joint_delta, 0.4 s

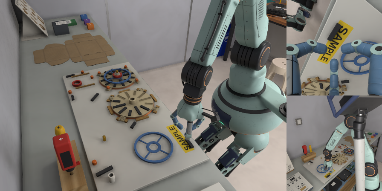R joints -24 12 130 -10 29 28, 305 144 69, 1 -1 -100, 100 8 1, 30, tips 0 -23 132, 20 11 132, -20 11 132. Torso joints 224. Base. Camera 644 650 678, -25 -76 -60, -95 32 0

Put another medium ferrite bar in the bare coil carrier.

R477505494512506535501t500500500i500500500m501500500 B500500500
